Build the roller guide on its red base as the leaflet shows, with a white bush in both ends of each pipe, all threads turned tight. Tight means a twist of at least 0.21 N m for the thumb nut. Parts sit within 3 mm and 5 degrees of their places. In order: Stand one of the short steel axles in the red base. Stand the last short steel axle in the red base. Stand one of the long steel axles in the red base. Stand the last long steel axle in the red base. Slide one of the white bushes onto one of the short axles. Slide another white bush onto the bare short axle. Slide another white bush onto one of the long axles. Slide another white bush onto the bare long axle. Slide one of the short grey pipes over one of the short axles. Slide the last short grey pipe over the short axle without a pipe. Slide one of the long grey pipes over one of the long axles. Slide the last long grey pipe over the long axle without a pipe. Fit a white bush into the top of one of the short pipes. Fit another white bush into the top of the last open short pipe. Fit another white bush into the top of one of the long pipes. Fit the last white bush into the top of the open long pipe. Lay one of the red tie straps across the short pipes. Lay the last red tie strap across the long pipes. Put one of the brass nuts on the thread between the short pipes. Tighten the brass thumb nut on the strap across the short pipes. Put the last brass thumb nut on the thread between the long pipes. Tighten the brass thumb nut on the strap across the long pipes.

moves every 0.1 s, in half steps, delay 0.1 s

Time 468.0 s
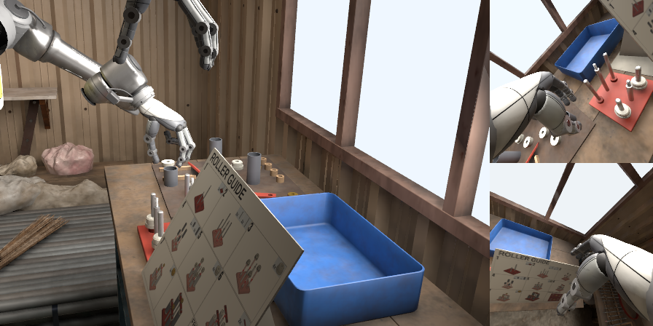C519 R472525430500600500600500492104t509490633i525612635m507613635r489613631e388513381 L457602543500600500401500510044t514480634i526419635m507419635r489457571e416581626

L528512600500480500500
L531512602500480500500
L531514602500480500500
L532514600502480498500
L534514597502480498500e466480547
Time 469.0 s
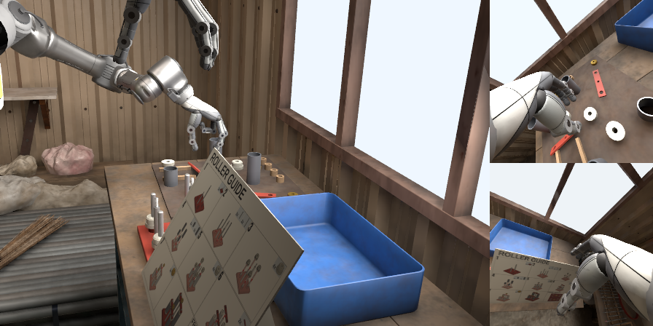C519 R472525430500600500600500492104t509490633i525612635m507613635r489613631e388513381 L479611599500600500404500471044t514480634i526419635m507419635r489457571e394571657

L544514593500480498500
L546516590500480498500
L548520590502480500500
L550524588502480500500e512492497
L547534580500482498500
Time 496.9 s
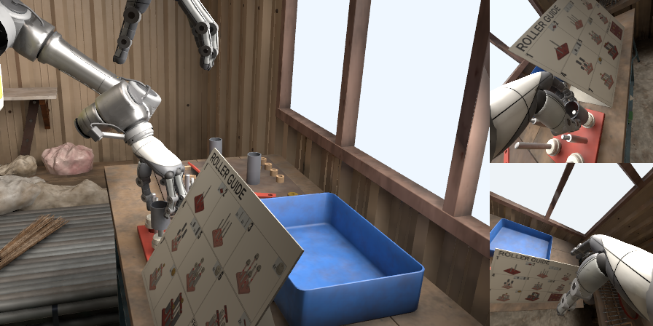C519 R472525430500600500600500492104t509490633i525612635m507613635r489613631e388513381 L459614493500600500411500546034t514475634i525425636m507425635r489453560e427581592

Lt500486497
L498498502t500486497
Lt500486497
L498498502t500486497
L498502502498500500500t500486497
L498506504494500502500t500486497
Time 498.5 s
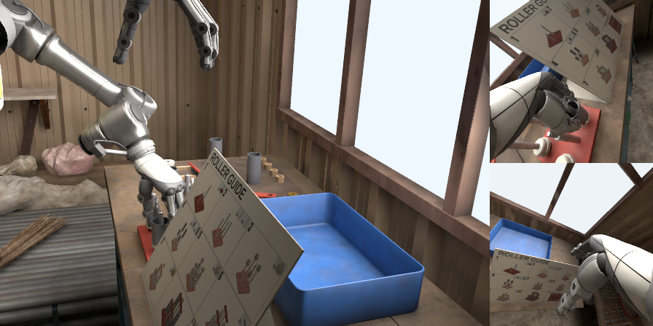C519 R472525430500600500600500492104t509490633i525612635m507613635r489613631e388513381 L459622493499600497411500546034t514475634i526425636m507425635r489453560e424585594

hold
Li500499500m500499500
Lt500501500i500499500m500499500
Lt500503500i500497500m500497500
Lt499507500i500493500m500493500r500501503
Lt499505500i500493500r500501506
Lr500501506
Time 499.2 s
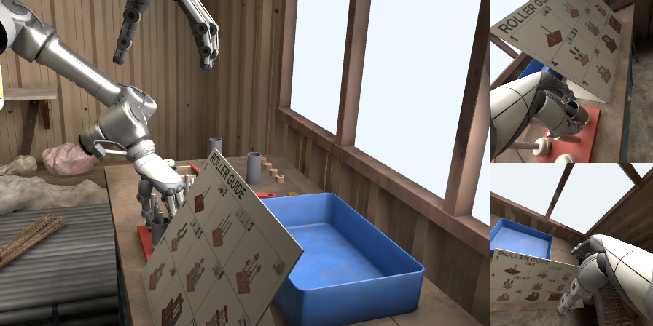C519 R472525430500600500600500492104t509490633i525612635m507613635r489613631e388513381 L459622493499600497411500546049t513482634i526418636m507417636r489454563e424585594

Lr500501506
L498488502r500502505
L498472502t500499500r500502504
L498454504
L497438508e522468502
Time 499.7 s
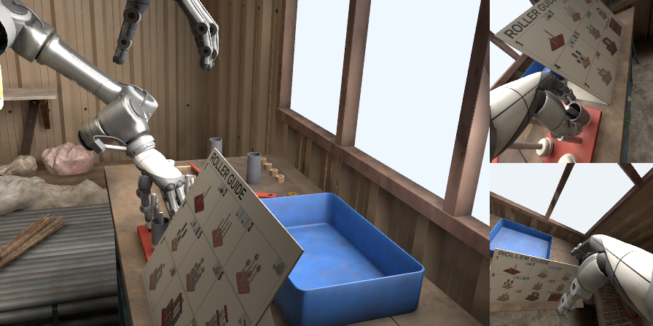C519 R472525430500600500600500492104t509490633i525612635m507613635r489613631e388513381 L459619493499600497411500546050t513483634i526416636m507416636r489457571e425584594

L494432529500504500500
L493434559500506500500
L491448585502510500500
L490462601502512500500
L491476607500512500500
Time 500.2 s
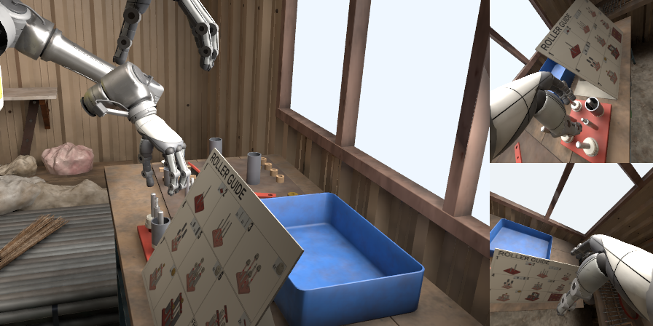C519 R472525430500600500600500492104t509490633i525612635m507613635r489613631e388513381 L458603507499600498414501551050t513482634i526416636m507416636r489457571e428576605

L489486611500512500500e467474611
L487494611502512500500
L487500611502512502500
L489502611502512502500
L489506613502512500500
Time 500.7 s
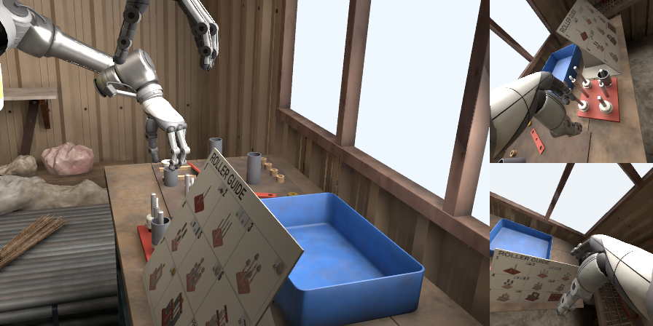C519 R472525430500600500600500492104t509490633i525612635m507613635r489613631e388513381 L455601539499600498421501561050t513482634i526416636m507416636r489457571e414568641

L489510611502510500500
L489512609500510500500
L489514609500512500500e421438585
L489520609502512500500e422434575
L489526607502510500500
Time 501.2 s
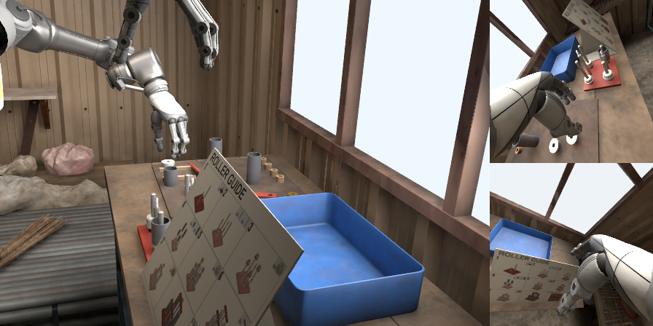C519 R472525430500600500600500492104t509490633i525612635m507613635r489613631e388513381 L453604566500600499427501569050t513482634i526416636m507416636r489457571e396558661

L489534603500510500500
L490544595500510500500
L491552583500510500500
L493554563
L497546534502504500500
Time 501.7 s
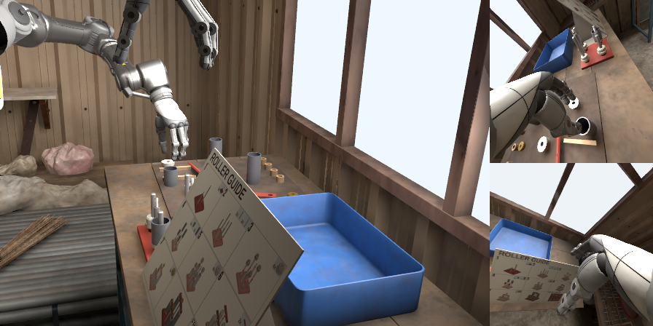C519 R472525431500600500600500492104t509490633i525612635m507613635r489613631e388513381 L451616592500600499434501575050t513482634i526416636m507416636r489457571e378544674

L497530512
hold
hold
L498498500
hold
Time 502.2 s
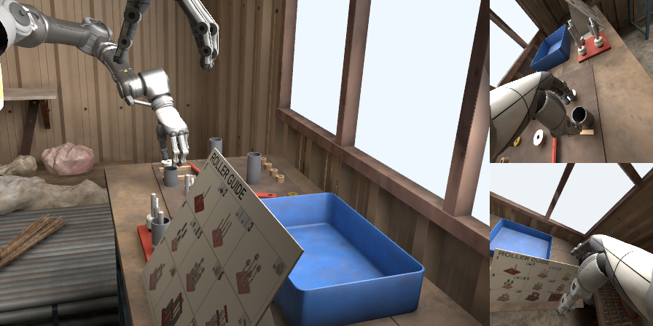C519 R472525430500600500600500492104t509490633i525612635m507613635r489613631e388513381 L451621595500600500435500576050t513482634i526416636m507416636r489457571e376545675

L498508500
L498522498
L498534500t501496500i500504500m500504500
L498540502t501495500i500506500m500505500
L498532500t501495500i500506500m500505500
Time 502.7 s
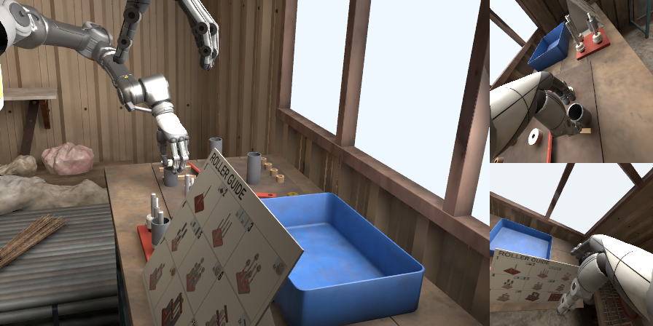C519 R472525430500600500600500492104t509490633i525612635m507613635r489613631e388513381 L451627595500600500435500576046t513480634i526418636m507418636r489457571e376549674

L498514500t501495500i500506500m500506500
Lt501495500i500506500m500506500
Lt501495500i500507500m500506500
Lt500497499i500503499m500501499
L498500500t501491498i499504498m500503498r500500499
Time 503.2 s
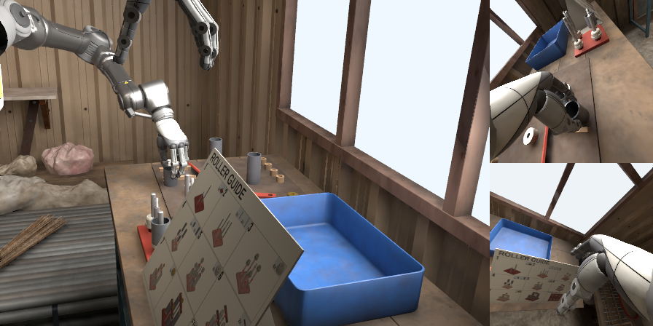C519 R472525430500600500600500492104t509490633i525612635m507613635r489613631e388513381 L451630595500600500435500576035t514477635i526425636m507425636r489457571e376552673

Lt501485497i499506498m500505498r500500497
Lt501484496i499508498m500506498
L498496500t501485496r500500497
L498482500t501485497i499509498m499507498r500500497
L498466498t501486497r500500497
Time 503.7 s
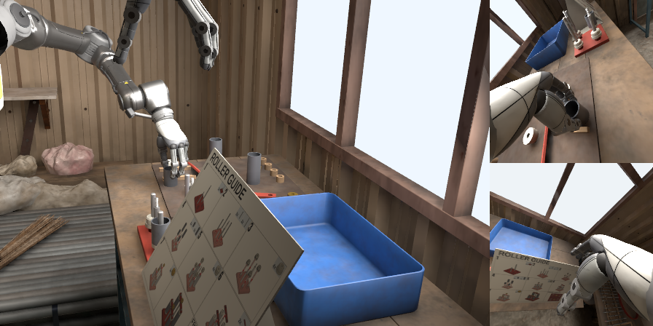C519 R472525431500600500600500492104t509490633i525612635m507613635r489613631e388513381 L451630595500600500435500576034t514475634i526425635m507425635r489457567e376552673

L499448488500498500500t501486497r500500497
L504436474500496500500t501485497r500499497
L509434445500492500500t501485497r500499497
L511442421500488500500t501485497r500499497
L512452407500486500500t501485497r500499498
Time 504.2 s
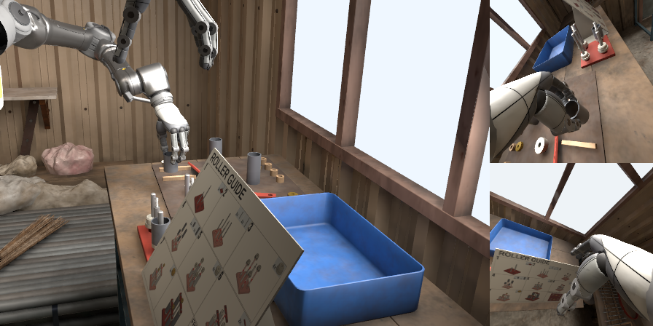C519 R472525431500600500600500492104t509490633i525612635m507613635r489613631e388513381 L452615586500600500432500573034t514475634i526425635m506425635r489456563e379549673

L510460403500484500500t501485497
L508466399500484500500t501485497r500498499
L504468399500486500500t501485497
L501470398500486500500t501485497e582544421
L497472398500486498500t501485497e579538413
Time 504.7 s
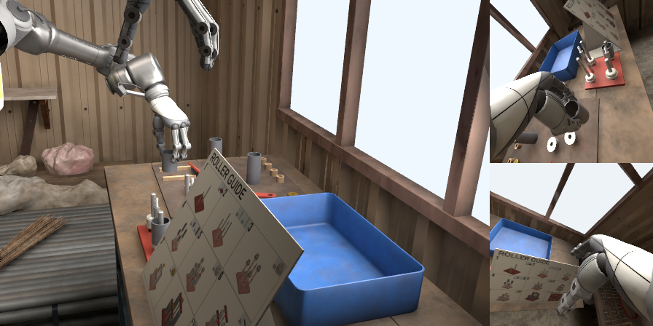C519 R472525430500600500600500492104t509490633i525612635m507613635r489613631e388513381 L455606559500600500422499563034t514475634i526425635m506426635r489453560e398563658

L495474398498486498500t501485496e574536405
L493474398498484500500t501485496e574532397
L489476399500484500500t501485496e569526390
L487480399500486498500t501485497e561520388
L484490411500488498500t501485497i498509498
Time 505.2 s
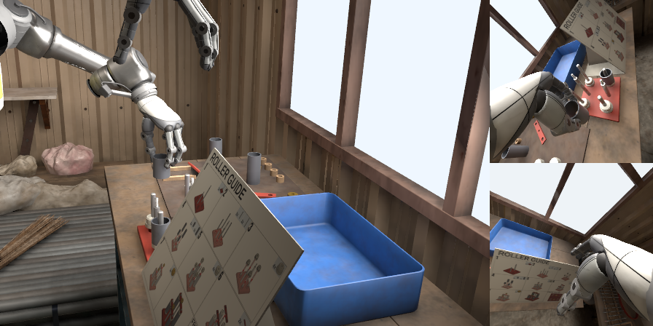C519 R472525430500600500600500492104t509490633i525612635m507613635r489613631e388513381 L454600531500600500414500550033t514475634i526425635m506425635r489453560e418572632

L484502427500490500500t500485497
L490520457500492500500t500485497
L494538480t500485497m501506498
L496558496t500485497
L498568502t500485497
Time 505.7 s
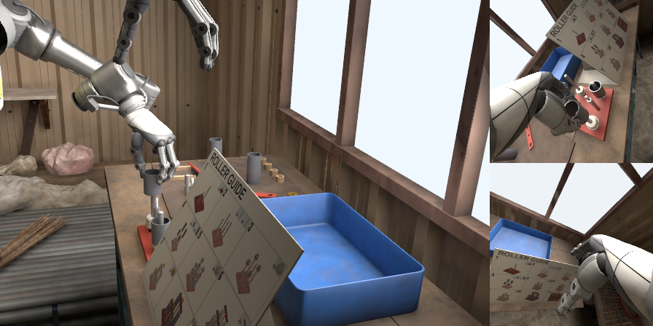C519 R472525430500600500600500492104t509490633i525612635m507613635r489613631e388513381 L451607517500600501410500544034t514475634i526425635m507426635r489453560e422580614

L498560504t500485496i499508498
L498540502t500485496
L496520502t500485496
Lt500485497
L498498502t500485497
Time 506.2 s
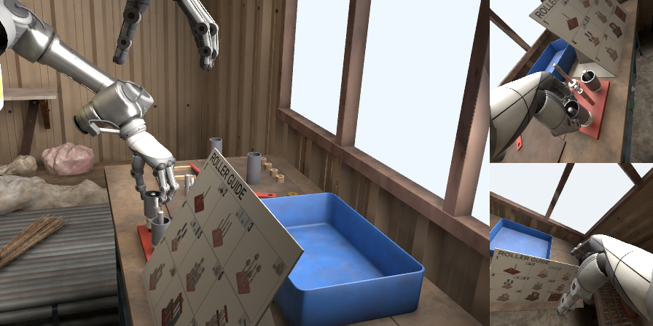C519 R472525430500600500600500492104t509490633i525612635m507613635r489613631e388513381 L451617517500600501410500544034t514475634i526425635m507426635r489453560e418585615

Lt500485497
Lt500485497
L498502504498500500500t500485497
L498506504t500485497e499498508
L500508504498500498500t500485497
L500506502t500485497
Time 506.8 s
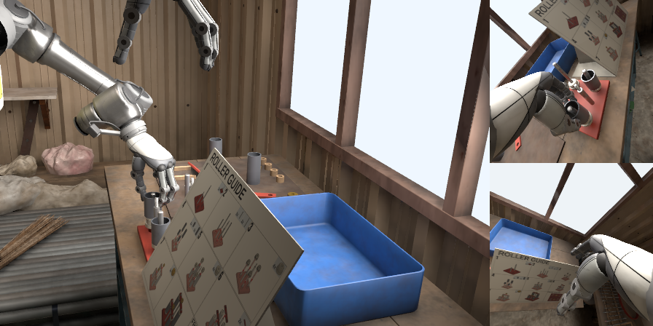C519 R472525430500600500600500492104t509490633i525612635m507613635r489613631e388513381 L451618517500600500410500544034t514475634i526425635m507426635r489453560e418585616

L496508502t500485497
L496508502t500485497
L498508502t500485497
L498508502t500485497
L498508502t500485497
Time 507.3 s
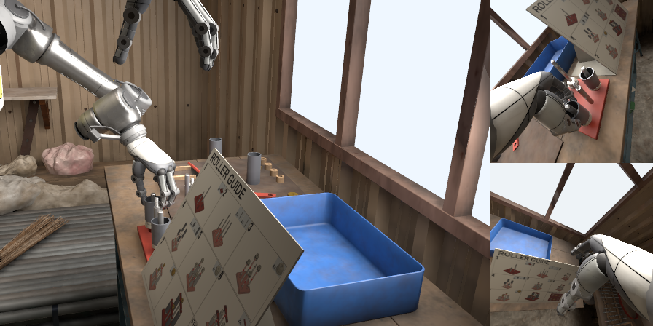C519 R472525430500600500600500492104t509490633i525612635m507613635r489613631e388513381 L452621517501600499410501544034t514475634i526425635m507426635r489453560e417586616

L498508502t500488498i499506499m500504499
Lt500496500i500502500m500502500
L498498502t500501500i500499500m500499500
hold
Lt500501500i500499500m500499500
Li500499500m500499500
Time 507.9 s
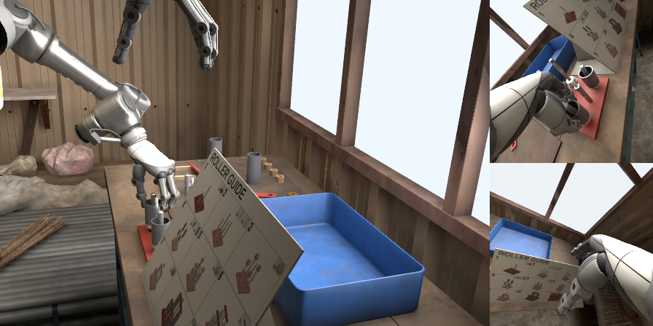C519 R472525430500600500600500492104t509490633i525612635m507613635r489613631e388513381 L452623517501600499410501544038t514478634i526423636m507424635r489453560e416587616

Lt500503500i500497500m500497500
Lt499506500i500493500m500493500r500501503
Lt499505500m500493500r500501506
Lt500502500r500501506
Lr500501506
L498492502r500502505
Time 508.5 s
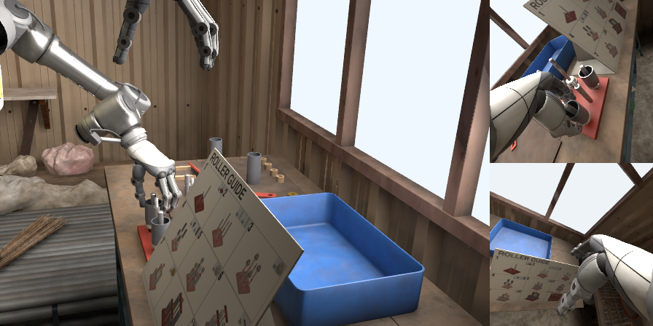C519 R472525430500600500600500492104t509490633i525612635m507613635r489613631e388513381 L452623517501600499410501544050t513482634i526417636m507416635r489455566e416587616

L496476502i499500500m499500500r500502504
L498454502
L501430506e528464500
L506418520
L518426545
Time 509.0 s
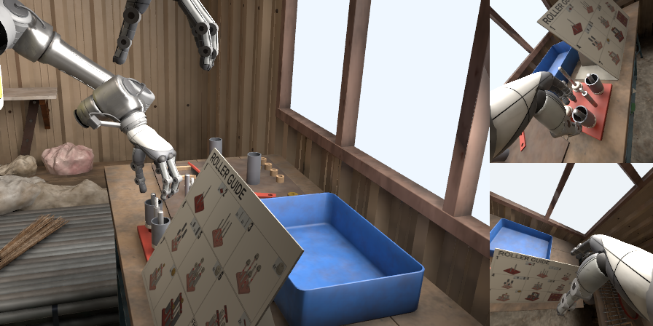C519 R472525430500600500600500492104t509490633i525612635m507613635r489613631e388513381 L452611518501600499410501544050t513482634i525416636m506416635r489457571e419583616

L530442570
L540460589
L546476598
L549488600500502500500
L552496598e466458575
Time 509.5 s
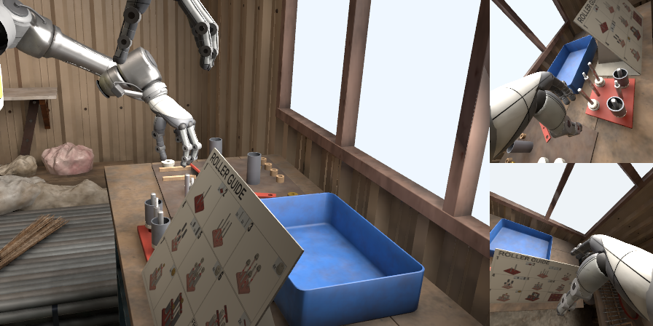C519 R472525430500600500600500492104t509490633i525612635m507613635r489613631e388513381 L462599539501600499410501545050t513482634i525416636m506416635r489457571e418572633

L556500598
L556502596500500500500
L558502595500502500500
L560502595
L564500591
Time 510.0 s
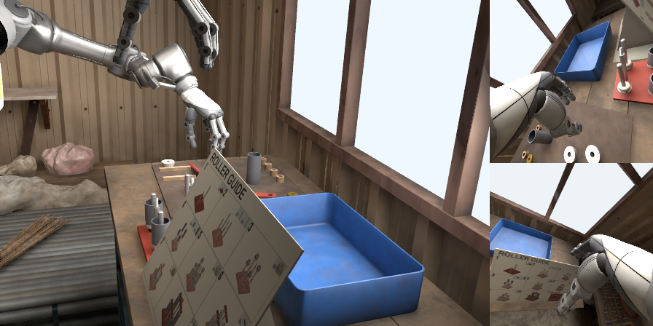C519 R472525430500600500600500492104t509490633i525612635m507613635r489613631e388513381 L478600565500600499411500546050t513482634i525416636m506416635r489457571e408561651

L566500589
L568502589502500500500
L568504587
L569508584
L569516579500502498500
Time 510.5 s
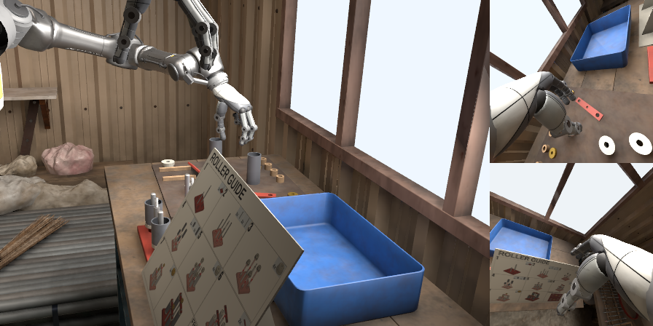C519 R472525430500600500600500492104t509490633i525612635m507613635r489613631e388513381 L499602591499600500412499547050t513482634i525416636m506416635r489457571e406553656

L566528571
L553538556
L529540534
L511530513
L500516504
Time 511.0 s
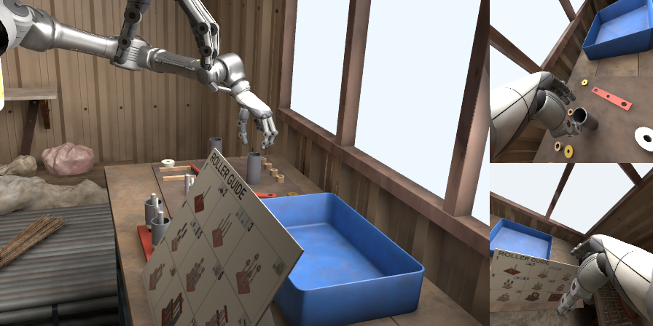C519 R472525431500600500600500492104t509490633i525612635m507613635r489613631e388513381 L511610604499600499412500548050t513482634i525416636m506416635r489457571e409554653

hold
hold
hold
hold
L498514498
L498530498t500498500i500502500m500502500e507510489
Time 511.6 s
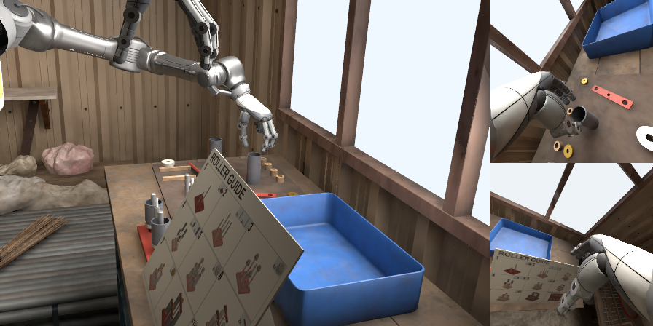C519 R472525430500600500600500492104t509490633i525612635m507613635r489613631e388513381 L511611604500600500412500547050t513482634i525416636m506416635r489457571e409555653

L498538500t501495500i500505500m500505500
L498536500t501495500i500505500
L498524500t501495500i500505500m500505500
L498508502t501495500i500505500m500505500
L498500500t500501500i500505500m500505500
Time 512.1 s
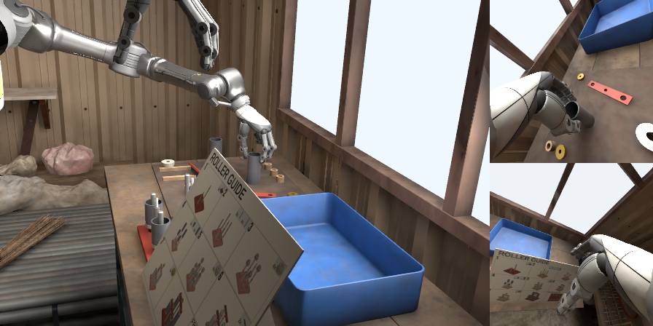C519 R472525430500600500600500492104t509490633i525612635m507613635r489613631e388513381 L511620604500600500412500547039t514477634i525423636m506422635r489457571e409559651

Lt500501500i500502500m500505500
Lt500495499i500502499m500501499
Lt501488498i500503499m500502499r500499498
L496496500t502484497i500505499m500503498r500500497
L496482500t501486497m500505498r500500497
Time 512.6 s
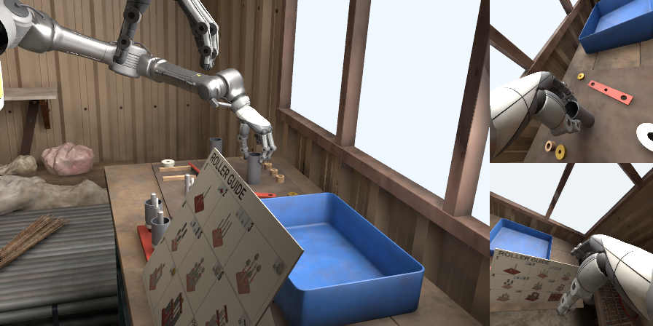C519 R472525430500600500600500492104t509490633i525612635m507613635r489613631e388513381 L511620604500600500412500547035t514476634i526425635m506425635r489457571e409559651

L496464494t501487497i499507498m500506498r500500497
L490444473t501487497i499509498m500508498r500500497
L482432447t501486497r500500497
L476434426500502500500t501486497m500507498r500499497
L471444412t501486497r500499497
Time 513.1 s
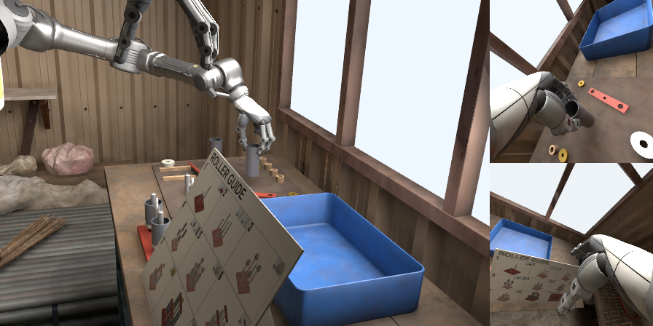C519 R472525431500600500600500492104t509490633i525612635m507613635r489613631e388513381 L509610598500600500412500547034t514475634i526425635m507425635r489456565e409556652

L468454404500502500500t501485497r500499497
L468460404t501485497r500499497
L468464402500502502500t501485497
L466464403t501485497r500499499
L466464401500502500500t501485497r500499499e537496459
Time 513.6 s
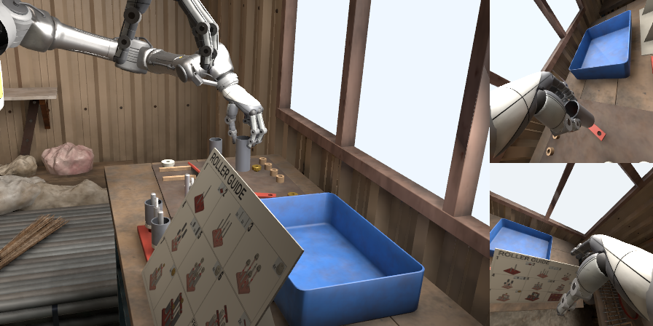C519 R472525430500600500600500492104t509490633i525612635m507613635r489613631e388513381 L502598572500600500413500549034t514475634i526425635m507425635r489455561e415555646

L466464403t501485497
L466466403498502500500t501485497
L466468403498504500500t501485497
L468466402t501485497
L468466402t501485497
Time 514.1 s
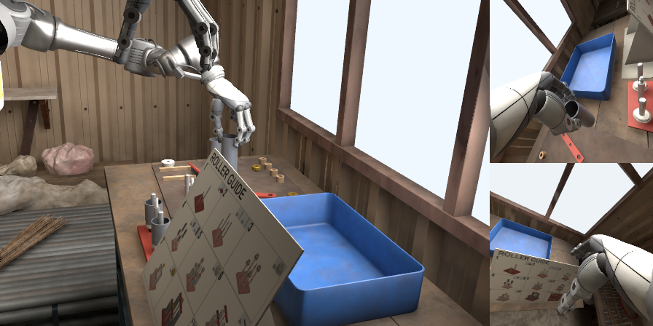C519 R472525430500600500600500492104t509490633i525612635m507613635r489613631e388513381 L493590545500600500414500550034t514475634i526425635m507425635r489454560e425555634

L466466403
L466466403500502500500
L466468403
L466472405500502500500e531484419
L468480410e526488422
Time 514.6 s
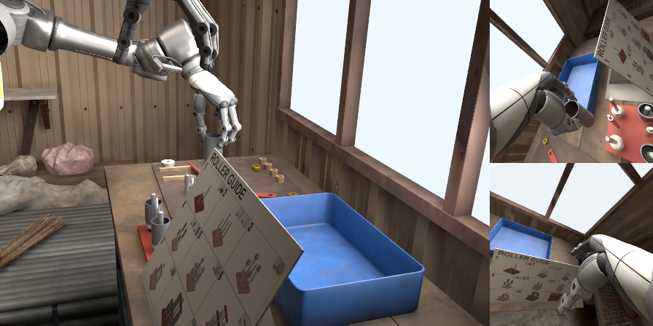C519 R472525430500600500600500492104t509490633i525612635m507613635r489613631e388513381 L484581518500600500414500551034t514475634i526425635m507425635r489454560e435554613

L471490420e518496428
L479508446498502500500e508508451
L488528473e498518476
L494554495
L496576500
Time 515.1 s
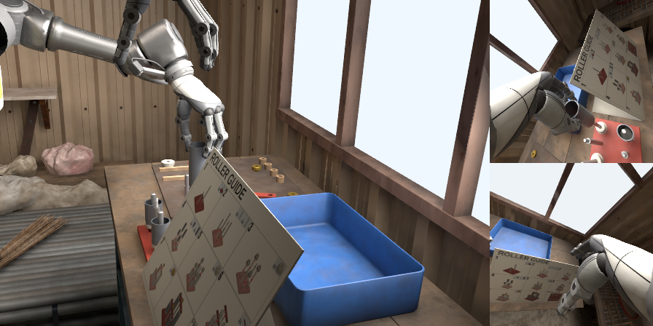C519 R472525430500600500600500492104t509490633i525612635m507613635r489613631e388513381 L479582500500600500415500552034t514475634i526425635m507425635r489454560e439554598

L496590502
L498588502
L498568502
L496544502
L496518502
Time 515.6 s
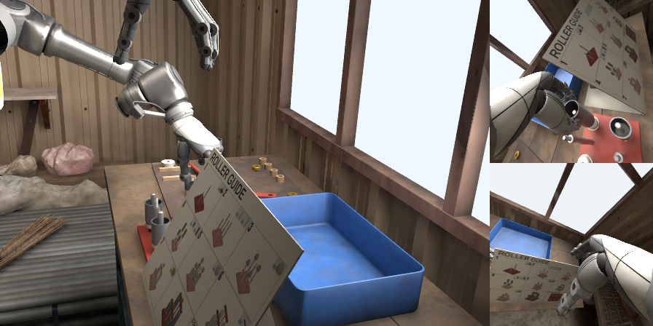C519 R472525430500600500600500492104t509490633i525612635m507613635r489613631e388513381 L479604499499600500415500552034t514475634i526425635m507425635r489454560e434567599

L496504502
hold
hold
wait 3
L498494504
hold
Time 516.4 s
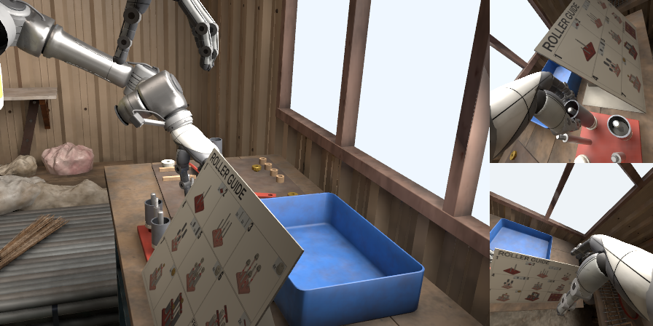C519 R472525430500600500600500492104t509490633i525612635m507613635r489613631e388513381 L478607499500600500415500552034t514475634i526425635m507425635r489454560e433569599

L498496502
hold
hold
L498500502
L498504504
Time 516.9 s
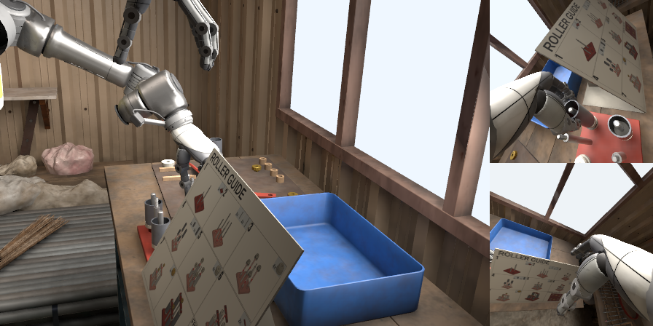C519 R472525430500600500600500492104t509490633i525612635m507613635r489613631e388513381 L478607500500600500415500552034t514475634i526425635m507425635r489454560e433569599

L496506504e502498502
L496508504
L498506502
L498506502
L498506502
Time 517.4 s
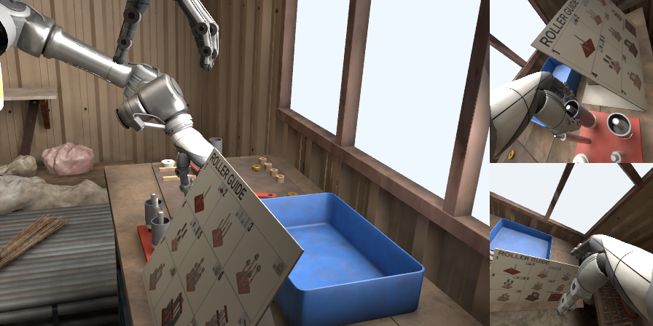C519 R472525430500600500600500492104t509490633i525612635m507613635r489613631e388513381 L478610500500600500415500552034t514475634i526425635m507425635r489454560e433570599

L498506502
L498506502
L496508502
L496506502t501492498i499504499m500503499
Lt500500499i500501500m500501500
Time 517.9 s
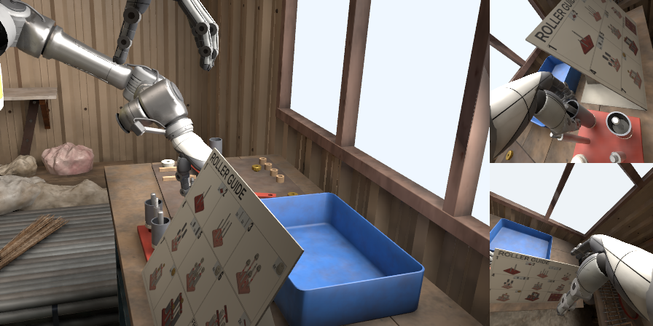C519 R472525430500600500600500492104t509490633i525612635m507613635r489613631e388513381 L478612500500600500415500552034t514475634i526425635m507425635r489454560e432571599

L498498502t500501500i500499500m500499500
Li500499500
Lt500500501i500499500m500499500
Lt500501500i500498500m500498500
Lt499504500i500495500m500495500r500500501
Lt499506499i500493500m500493500r500502505
Lr500501506
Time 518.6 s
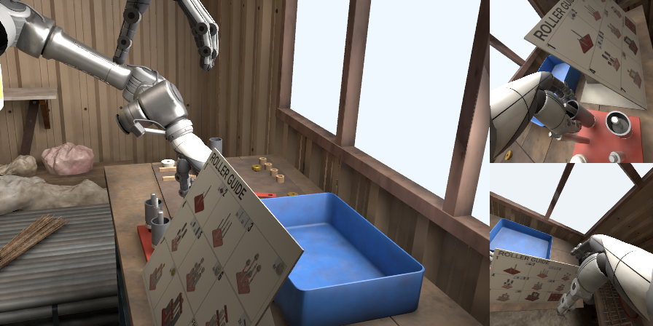C519 R472525430500600500600500492104t509490633i525612635m507613635r489613631e388513381 L478612500500600500415500552043t514479634i526420635m507420635r489454560e432571599

Lt500502500i499497500r500501506
L498492502r500501506
L498478502r500501505
L496460504
L497438508
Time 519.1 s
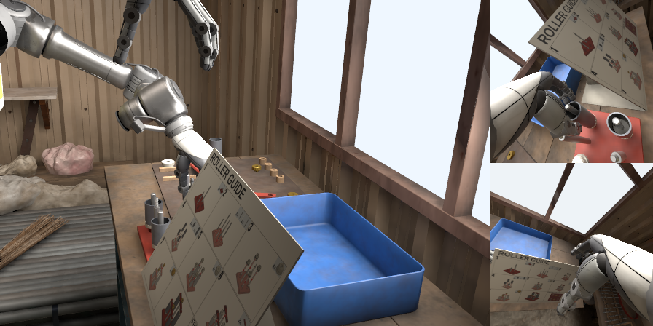C519 R472525430500600500600500492104t509490633i525612635m507613635r489613631e388513381 L478608500500600500415500552050t513483634i525416635m507416635r489456570e433569600

L498424522
L500430548500498502500
L500446576e499464562
L500466596500498500500e487474581
L501482606500496500500e475486586
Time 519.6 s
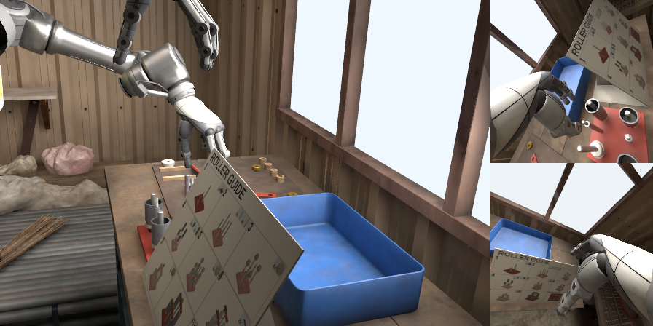C519 R472525430500600500600500492104t509490633i525612635m507613635r489613631e388513381 L479593512500600500414500551050t513482634i525416635m507416635r489456571e434562608

L499496610e465492589
L499502610500498500500e459492590
L499506608500496500500
L501508610
L501508610
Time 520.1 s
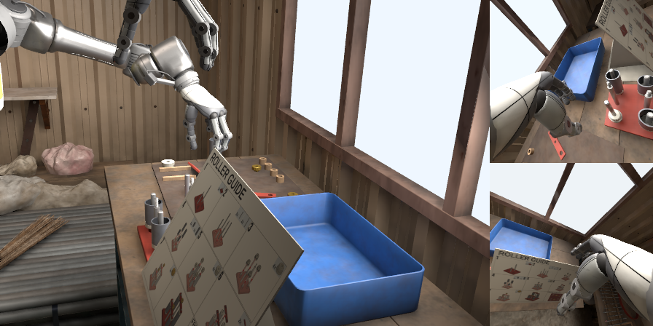C519 R472525430500600500600500492104t509490633i525612635m507613635r489613631e388513381 L479593541500600499413501549050t513482634i525416635m507416635r489456571e424559633

L499508610500496502500
L499508608
L501508608502496500500
L501508608e443466561
L501508610500496500500
